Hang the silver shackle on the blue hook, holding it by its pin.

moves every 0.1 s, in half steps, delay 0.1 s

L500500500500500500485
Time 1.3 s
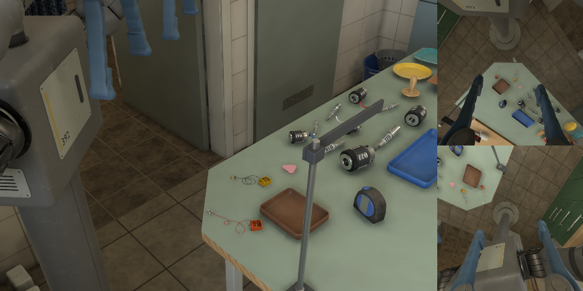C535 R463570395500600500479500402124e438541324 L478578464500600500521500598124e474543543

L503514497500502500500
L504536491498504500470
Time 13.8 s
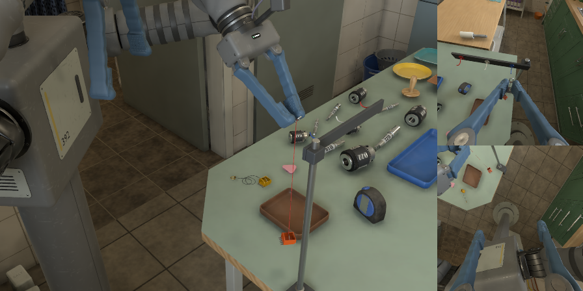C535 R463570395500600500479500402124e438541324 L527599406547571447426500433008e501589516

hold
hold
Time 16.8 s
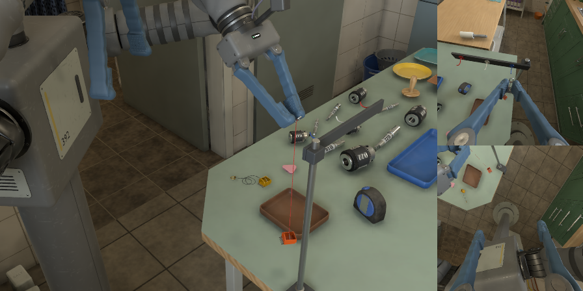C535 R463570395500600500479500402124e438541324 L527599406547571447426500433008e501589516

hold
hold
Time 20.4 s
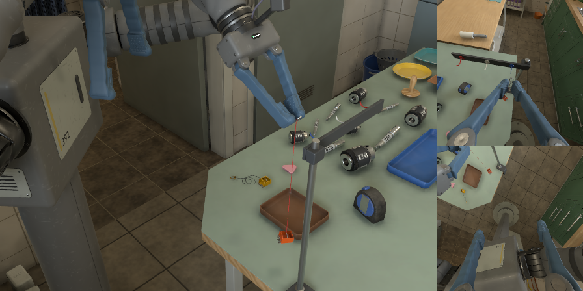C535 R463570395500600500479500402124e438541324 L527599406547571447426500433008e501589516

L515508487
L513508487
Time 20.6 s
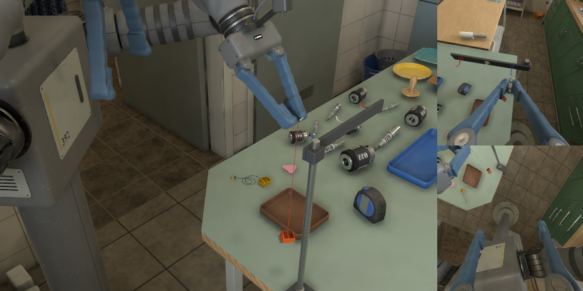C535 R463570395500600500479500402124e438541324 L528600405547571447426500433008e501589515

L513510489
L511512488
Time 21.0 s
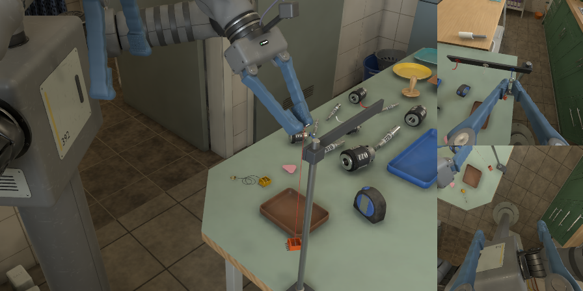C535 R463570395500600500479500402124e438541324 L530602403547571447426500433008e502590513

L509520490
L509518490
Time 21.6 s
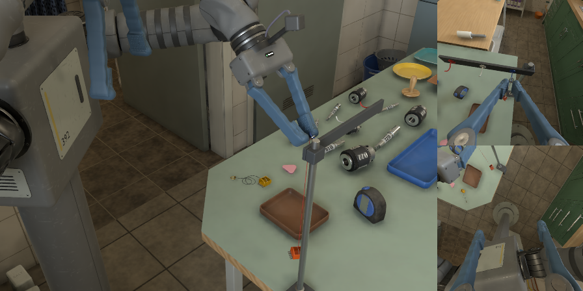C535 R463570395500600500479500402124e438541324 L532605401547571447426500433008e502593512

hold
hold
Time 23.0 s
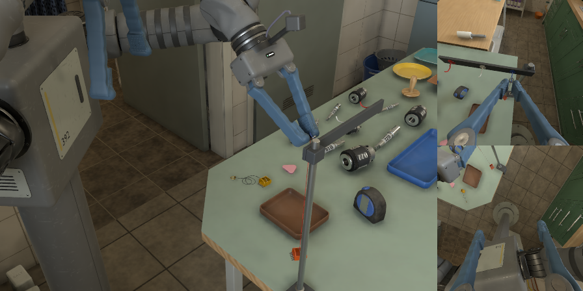C535 R463570395500600500479500402124e438541324 L533605401547571447426500433008e502593511

hold
hold
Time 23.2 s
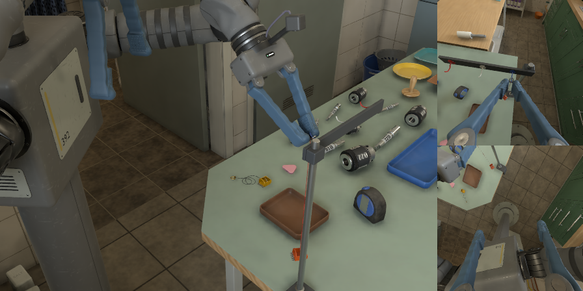C535 R463570395500600500479500402124e438541324 L533605401547571447426500433008e502593511

L500500500500500500522
hold
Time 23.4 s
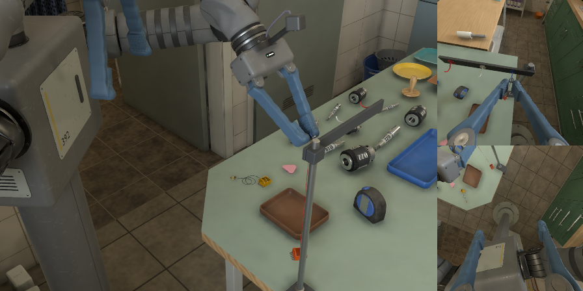C535 R463570395500600500479500402124e438541324 L533605401547571447426500433008e502593511

hold
hold
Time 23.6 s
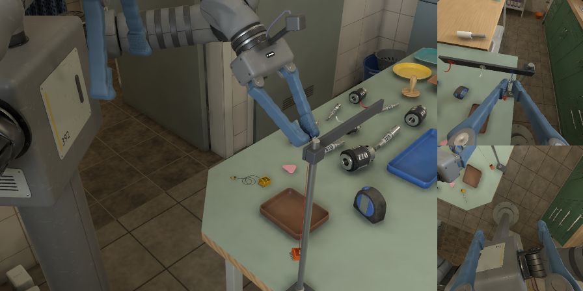C535 R463570395500600500479500402124e438541324 L533605401547571447426500433017e502593511

hold
hold
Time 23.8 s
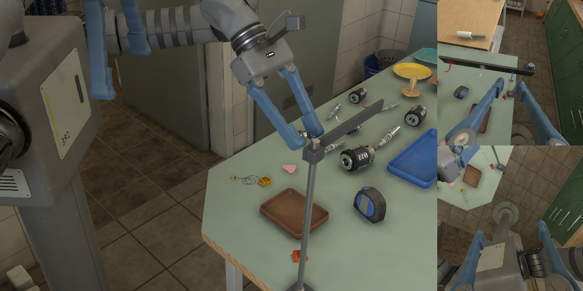C535 R463570395500600500479500402124e438541324 L533605401547571447426500433030e502593511

L497498503
L488494514e500502508
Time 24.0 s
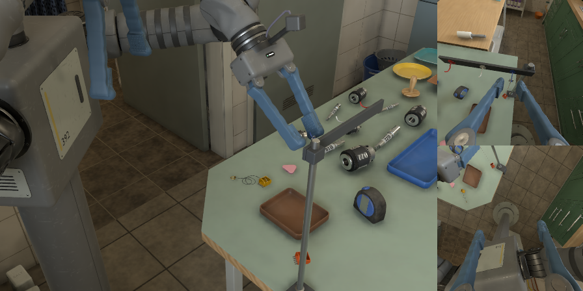C535 R463570395500600500479500402124e438541324 L533605401547571447426500433030e502593511

L475484527
L459474543
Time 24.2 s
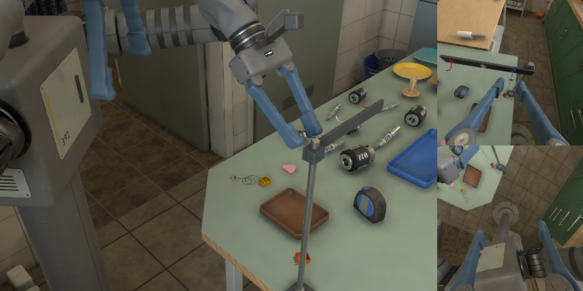C535 R463570395500600500479500402124e438541324 L532605402547571447426500433030e502593512

L445464557
L438458567
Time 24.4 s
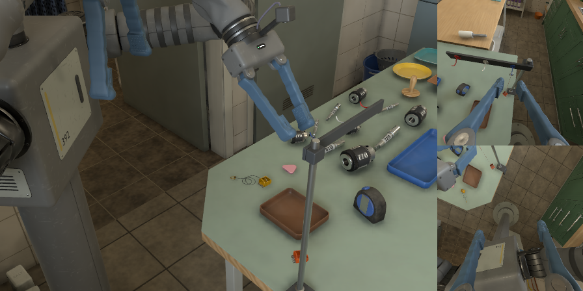C535 R463570395500600500479500402124e438541324 L528602406547571447426500433030e502592514

L439460565
L450468554
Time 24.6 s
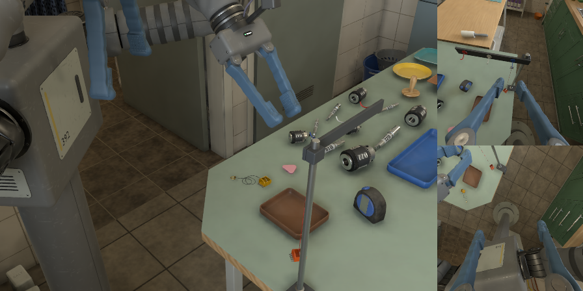C535 R463570395500600500479500402124e438541324 L523599411547570447426500433030e501590519

L464478537
L480490522
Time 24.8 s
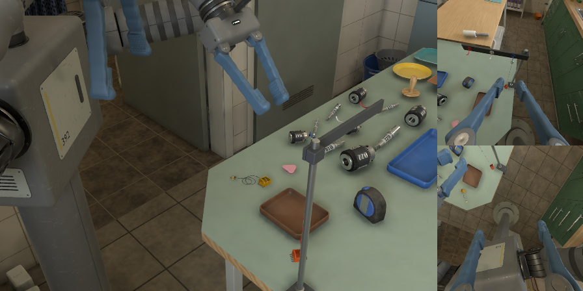C535 R463570395500600500479500402124e438541324 L519596416547570447426500433030e500588523

hold
hold
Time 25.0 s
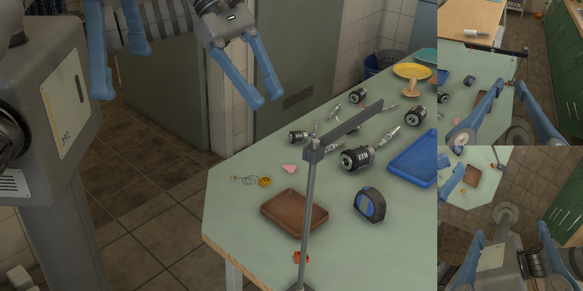C535 R463570395500600500479500402124e438541324 L517595417547571447426500433030e500587525

hold
hold
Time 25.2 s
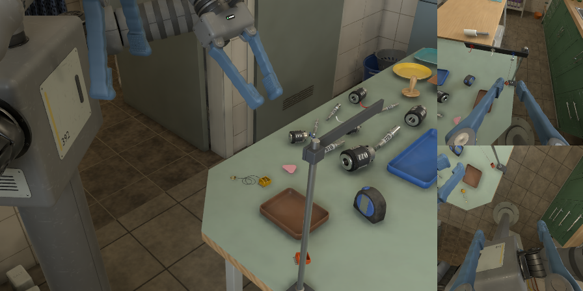C535 R463570395500600500479500402124e438541324 L517595418547571447426500433030e499587526

hold
hold
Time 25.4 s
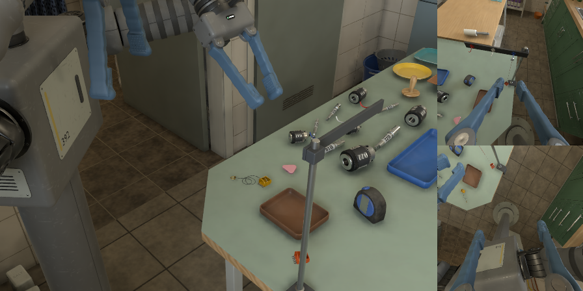C535 R463570395500600500479500402124e438541324 L517595418547571447426500433030e499587526

hold
hold
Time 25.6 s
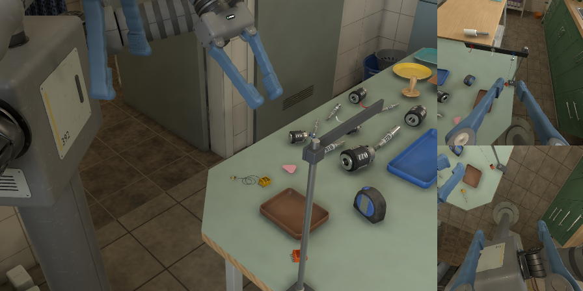C535 R463570395500600500479500402124e438541324 L517595418547571447426500433030e499587526

hold
hold
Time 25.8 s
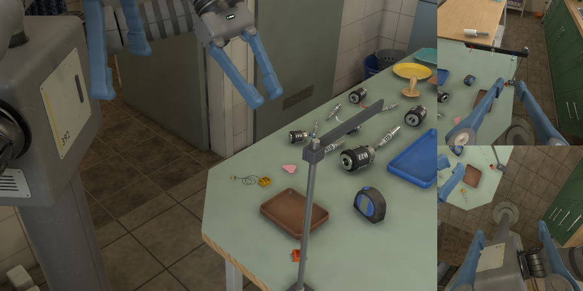C535 R463570395500600500479500402124e438541324 L517595418547571447426500433030e499587526

hold
hold
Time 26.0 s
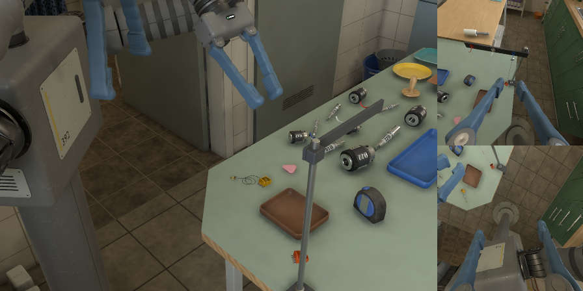C535 R463570395500600500479500402124e438541324 L517595418547571447426500433030e499587526

hold
hold
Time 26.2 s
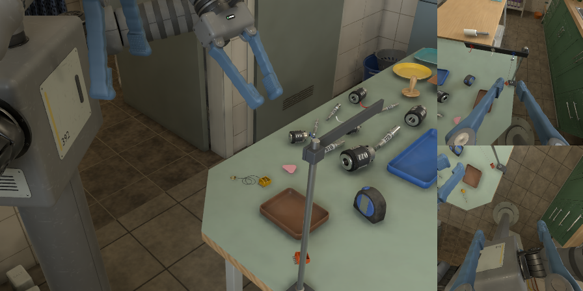C535 R463570395500600500479500402124e438541324 L517595418547571447426500433030e499587526

hold
hold
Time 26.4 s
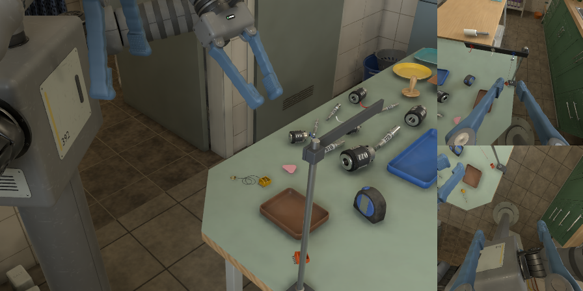C535 R463570395500600500479500402124e438541324 L517595418547571447426500433030e499587526

hold
hold
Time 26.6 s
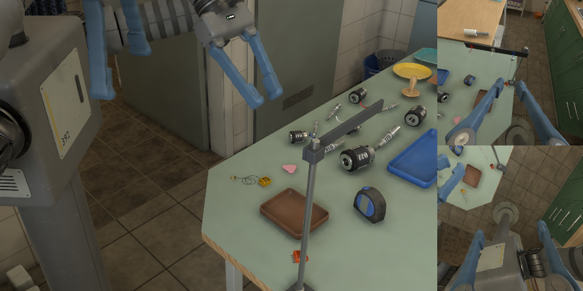C535 R463570395500600500479500402124e438541324 L517595418547571447426500433030e499587526

hold
hold
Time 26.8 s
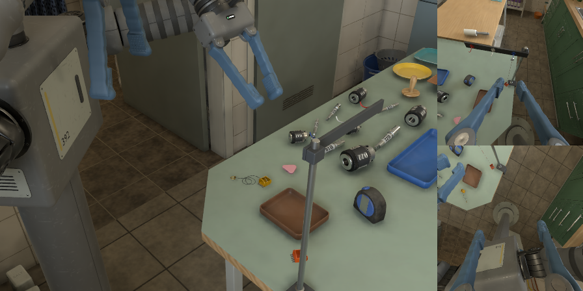C535 R463570395500600500479500402124e438541324 L517595418547571447426500433030e499587526

hold
hold
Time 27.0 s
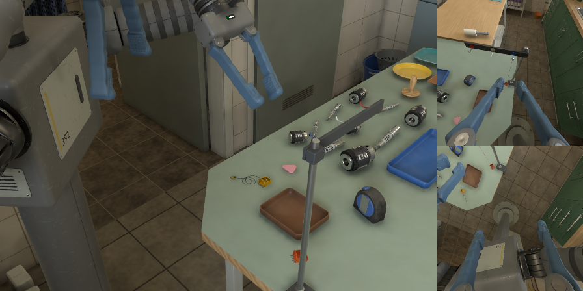C535 R463570395500600500479500402124e438541324 L517595418547571447426500433030e499587526

hold
hold
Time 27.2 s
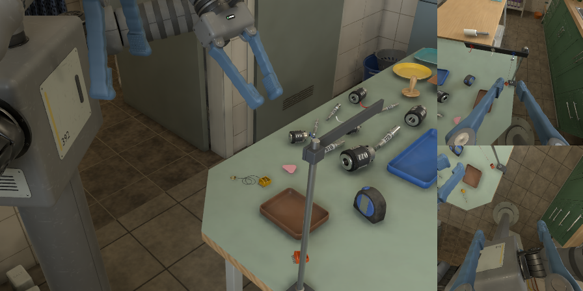C535 R463570395500600500479500402124e438541324 L517595418547571447426500433030e499587526

hold
hold
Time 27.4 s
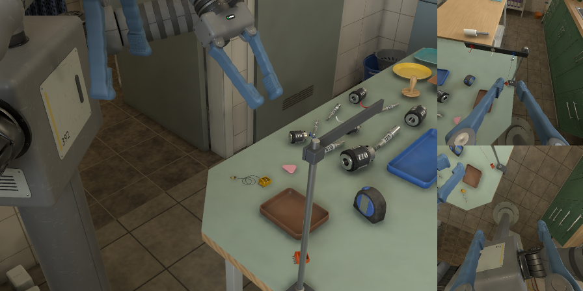C535 R463570395500600500479500402124e438541324 L517595418547571447426500433030e499587526

hold
hold
